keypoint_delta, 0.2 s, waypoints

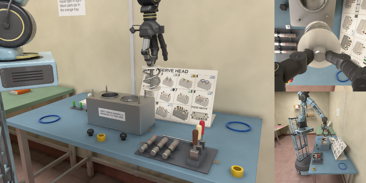R 63 139 1053, 3 100 3, 49 -4 87, 17, tips 0 -22 175, 30 95 176, 0 18 177, -30 95 176. Base. Camera 486, -1 26 96, 100 3 0

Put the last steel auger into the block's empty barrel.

R452487523505499512490501485t500523490i500500500m500465482r500500500
